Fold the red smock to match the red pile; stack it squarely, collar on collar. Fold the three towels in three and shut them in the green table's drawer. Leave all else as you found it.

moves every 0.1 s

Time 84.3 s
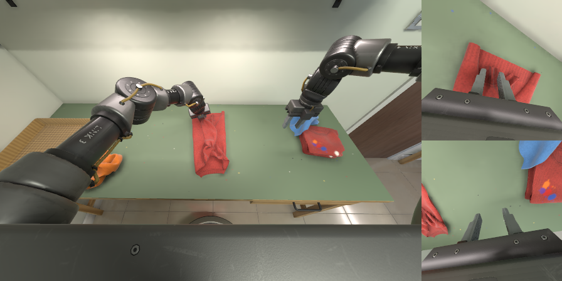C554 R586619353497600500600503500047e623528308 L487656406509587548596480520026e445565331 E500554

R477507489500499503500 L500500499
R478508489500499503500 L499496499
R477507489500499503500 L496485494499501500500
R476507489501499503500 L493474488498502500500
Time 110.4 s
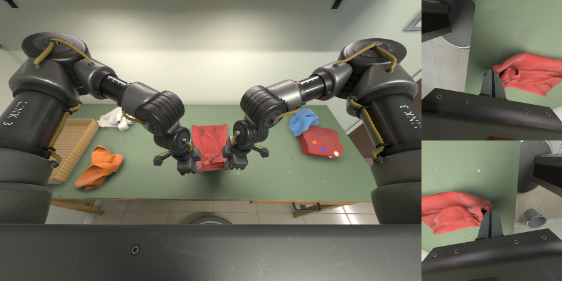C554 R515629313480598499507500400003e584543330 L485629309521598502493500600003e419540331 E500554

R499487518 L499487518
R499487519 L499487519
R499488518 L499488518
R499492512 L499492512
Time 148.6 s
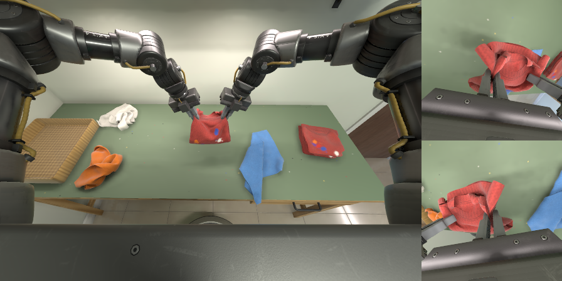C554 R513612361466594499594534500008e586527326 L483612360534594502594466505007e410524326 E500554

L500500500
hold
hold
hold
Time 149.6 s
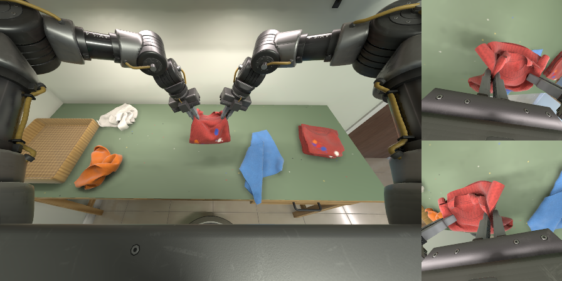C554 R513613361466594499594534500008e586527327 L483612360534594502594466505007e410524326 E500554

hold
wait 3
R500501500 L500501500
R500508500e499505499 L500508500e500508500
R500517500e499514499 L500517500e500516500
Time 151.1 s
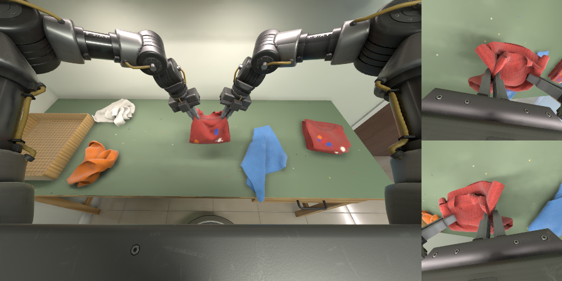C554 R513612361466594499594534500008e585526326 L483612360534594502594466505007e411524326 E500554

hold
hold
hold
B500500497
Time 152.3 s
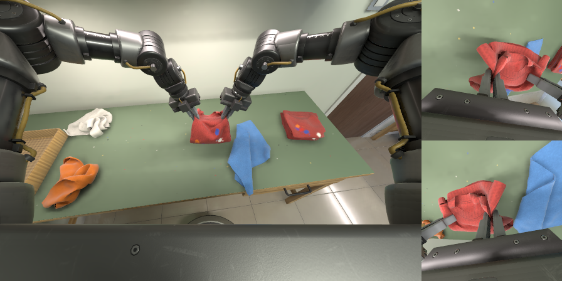C554 R514613361466594499594534500008e586526326 L484612360534594502594466505007e411524326 E500554

L501499499 B500500441
R501499499 L501499499 B500500436
B500500430
B500500428
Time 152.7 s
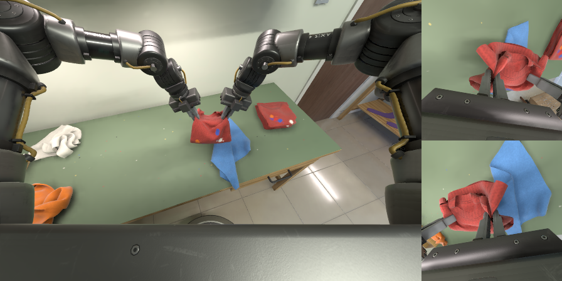C554 R514612361466594499594534500008e586526326 L484612360534594502594466506007e411524326 E500554

B500500425
B500500420
R501500499 L501499500 B500500419
B500500416
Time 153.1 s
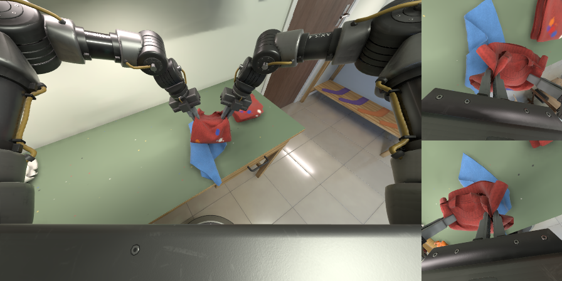C554 R514612361466594499594534500008e586526326 L484612360534594502594466506007e411524326 E500554

B500500415
B500500414
L500500499 B500500413
B500500412
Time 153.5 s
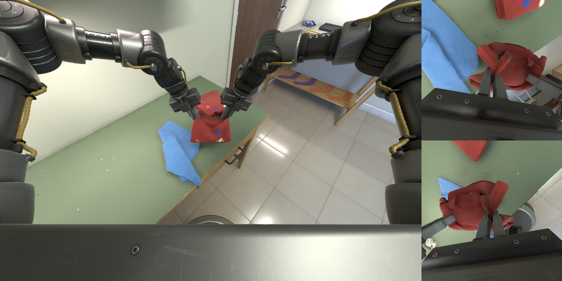C554 R514613361466594499594534500008e586526326 L484612360534594502594466506007e411524326 E500554

R501499500500501500500 B500500415
B500500414
B500500417
B500500420
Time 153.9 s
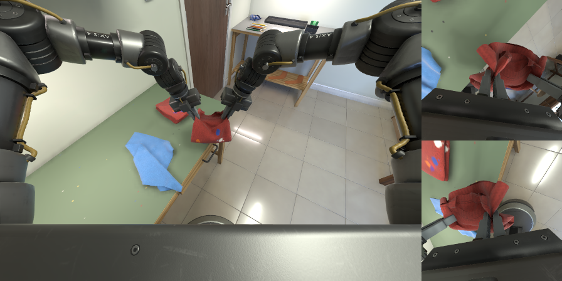C554 R514613361465594499594535500008e586526326 L484612360534594502594466506007e411524326 E500554

R499499499 B500500422
B500500425
B500500429
L499499499 B500500433
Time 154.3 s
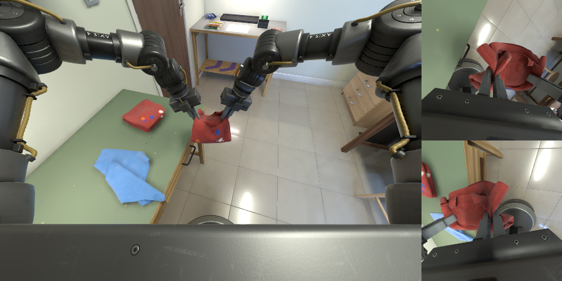C554 R514612361465594499594535500008e586526326 L484612360534594502594466506007e411524326 E500554

B500500438
B500500443
R499500500500500499500 B500500448
R499500500 B500500454
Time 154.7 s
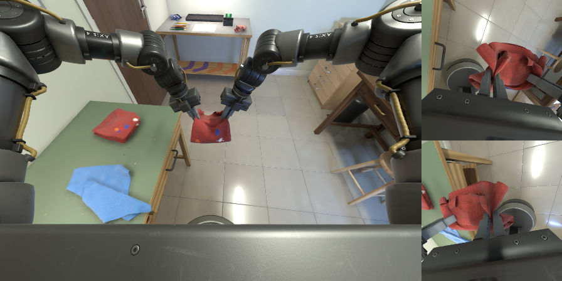C554 R514612361466594499594534500008e586526326 L484612360534594502594466506007e411524326 E500554

L499500500 B500500460
B500500467
B500500473
B500500479
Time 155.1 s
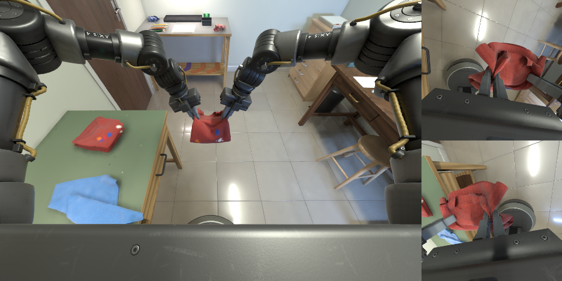C554 R514613361466594499594534500008e585525326 L484612360534594502594466506007e411524326 E500554

R499499500 B500500486
R498500500500500500500 L498499499 B500500493
B503500498
R499500499 B511500500
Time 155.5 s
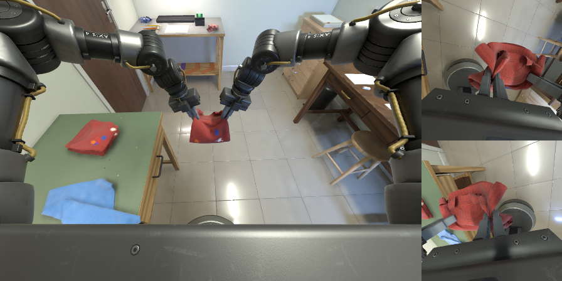C554 R513612361466594499594534500008e585526327 L483612360534594502594466506007e410524326 E500554

B522500501
B533500501
B543500500
L500502503 B551500500
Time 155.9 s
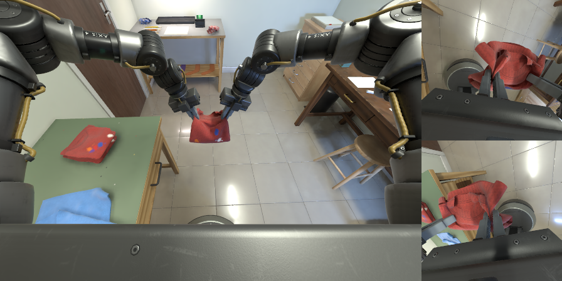C554 R513612361466594500594534500008e585526327 L483612360534594502594466506007e410524326 E500554

B558500500
B562500500
B565500500
B567500500
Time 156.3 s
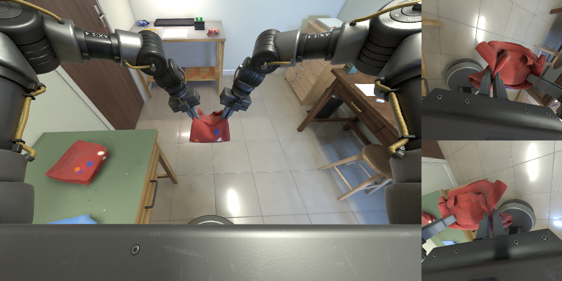C554 R513612361466594500594534500008e585526327 L483612360534594502594466506007e410524326 E500554

B565500500
B563500500
B559500500
B551500500
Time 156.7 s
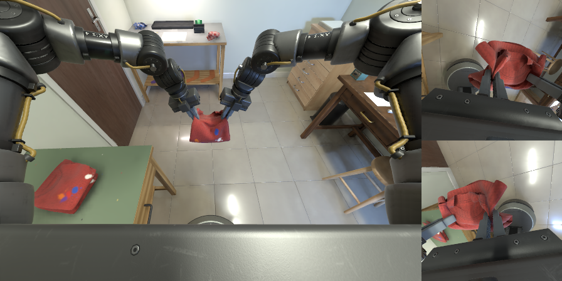C554 R513613361466594499594534500008e585525326 L483613360534594502594466506007e410524325 E500554

B544500500
B534500500
R500498498 B523500500
B512500500
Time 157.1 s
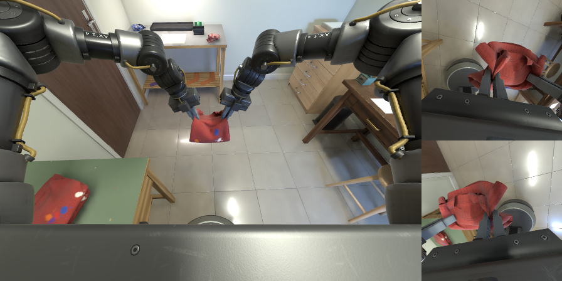C554 R513613361466594499594534500008e585525325 L483613359534594502594466506007e410524325 E500554

B504500502
B500500508
B500500517
B502500527
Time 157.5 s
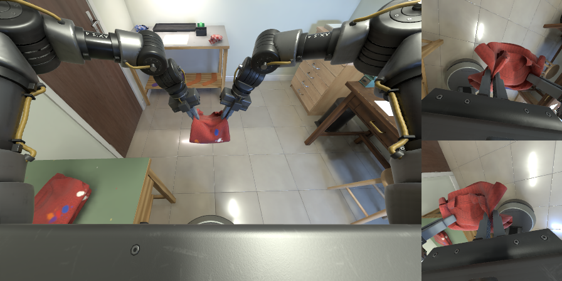C554 R513612361466594500594534500008e585526327 L483612360534594502594466506007e410524326 E500554

R498501501 L498501501 B503500535
B504500543
B504500550
R499498499 L499499499 B505500557
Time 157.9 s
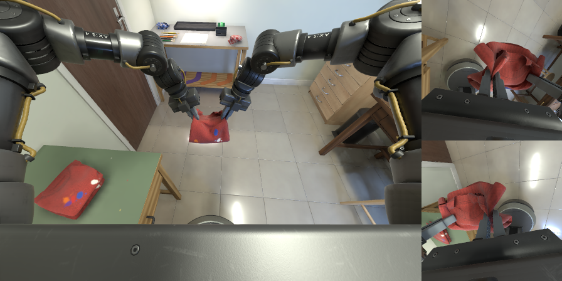C554 R513613361466594499594534500008e585526326 L483612360534594502594466506007e410524325 E500554

B505500563
R498499500 L498500500 B506500568
R499500500 B507500574
B507501577
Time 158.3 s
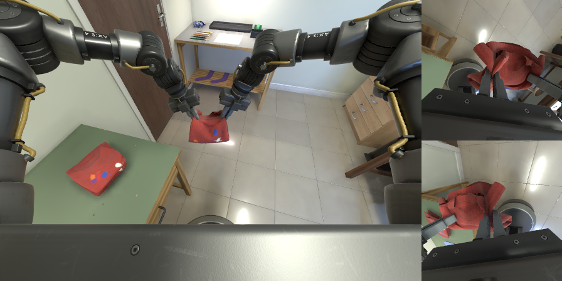C554 R513612361466594499594534500008e585525326 L483612360534594502594466505007e410524325 E500554

R499500500500499500500 L499499499500499500500 B507501581
B507501583
B507501585
B507501584
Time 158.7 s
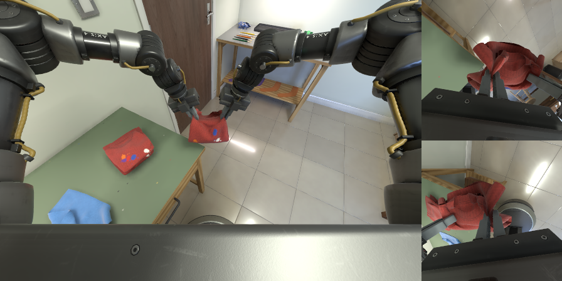C554 R513613361466594499594534500008e585526326 L483612360534594502594466506007e410524325 E500554

B507501584
B507501581
B507501581
B507501577
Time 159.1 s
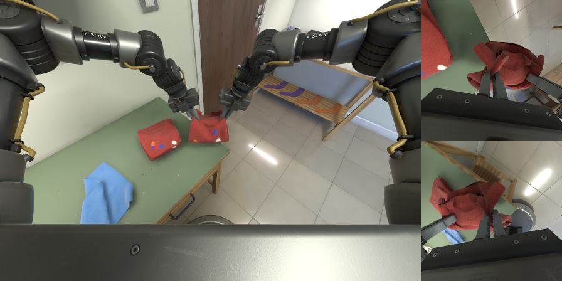C554 R513613361466594499594534500008e584526326 L483612360534594502594466506007e410524325 E500554

B507501574
B506501568
R501499499 B505500563
B505500556
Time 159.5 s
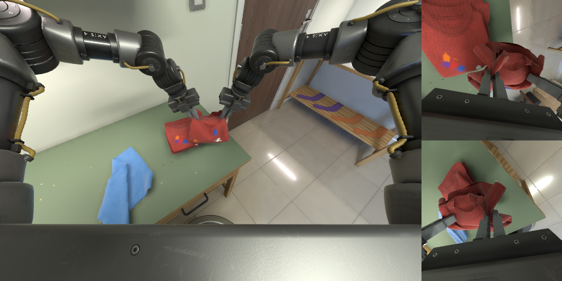C554 R513613361466594499594534500008e585526326 L483612360534594502594466506007e410524325 E500554

R502499499 L501499499 B504500549
B504500542
L501500500 B503500534
B502500526
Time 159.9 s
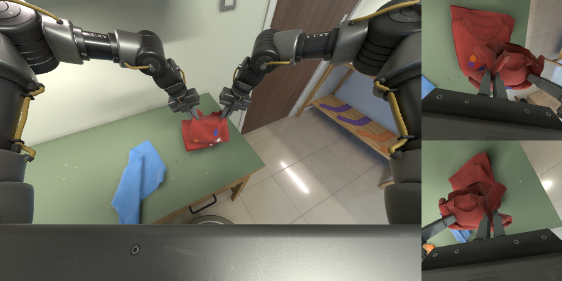C554 R513612361466594499594534500008e585526326 L483612360534594502594466506007e410524325 E500554

L501500500 B501500517
R502499499 L502499500 B501500509
hold
R502500500
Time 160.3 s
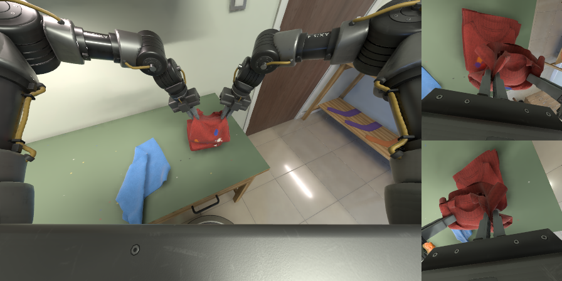C554 R513612361466594499594534500008e585526326 L483612360534594502594466506007e410524326 E500554

hold
hold
hold
hold
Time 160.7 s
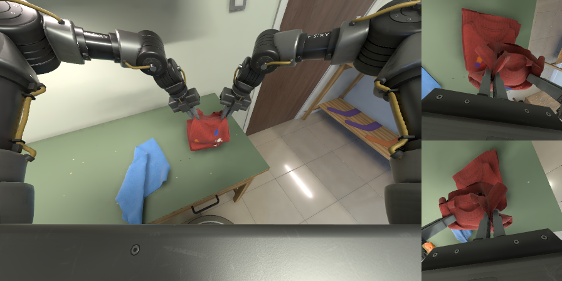C554 R513612361466594499594534500008e585526326 L483612360534594502594466506007e410524326 E500554

hold
hold
hold
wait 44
R498500502501497500500 L498500499501498500500
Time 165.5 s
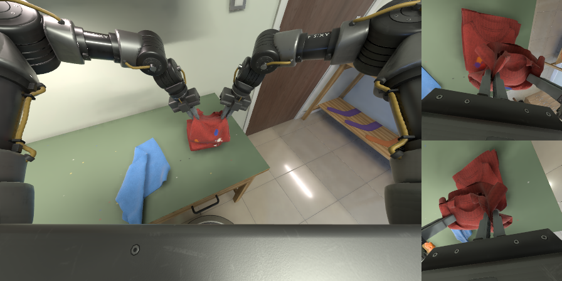C554 R513612361466594499594534501008e585526326 L483612360534594502594466506007e410524326 E500554

R496500503503495500500 L496500499502497500500
R495500504504494500500 L495500499503496500500
R495500504504494500500 L495500500503496501500
R495500504503494501500 L495501499503496501500
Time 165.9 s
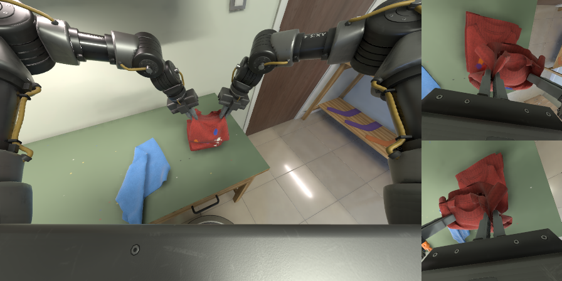C554 R512613363466594501594534509008e584525327 L482613360533594508594466509007e408524325 E500554

R496501504503494501500 L495501499503496501500
R496502504504494501500 L495502500503496500500
R496503504504494500500 L496502500503496500500
R497505504505496500500 L496505501504497501500
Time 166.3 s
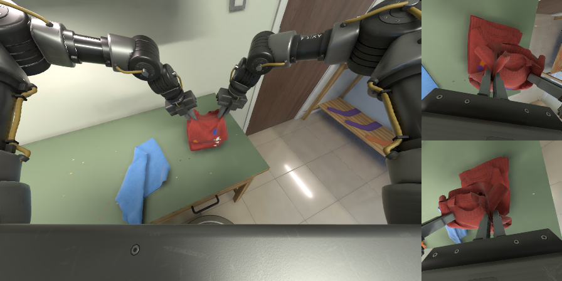C554 R510614364465594502592534518008e582526327 L480613360533594513593466512007e406524324 E500554

R498507504506498501500 L497507502506499501500
R499509505506500501500 L498510503506499501500
R500510505506500501500 L499510504506500501500
R499510506505500501500 L499510506505500501500
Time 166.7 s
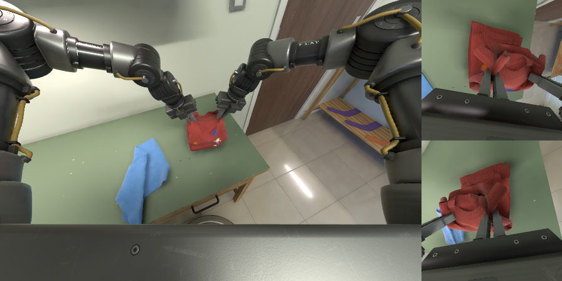C554 R509617366464593510592534521008e583528328 L479617361531593521594466510007e405526325 E500554

R499510507504500501500 L498510508504500501500
R499509509504500501500 L498509508504499501500
R499509509504500500500 L498509509503499501500
R499509509504500500500 L498509509503500501500
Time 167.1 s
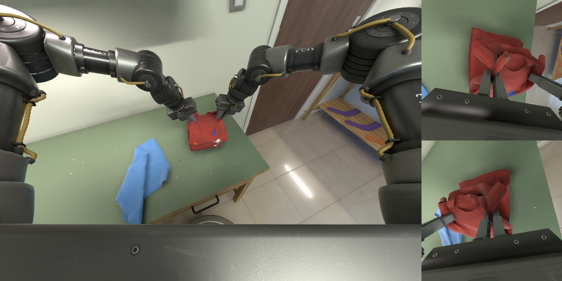C554 R509621370463592514592533523008e583531328 L478621365530592525594467509007e406529326 E500554

R498508509503499501500 L498509509503500500500
R498508509503499501500 L497508509504500500500
R498508509503500501500 L497508509503499501500
R499506505
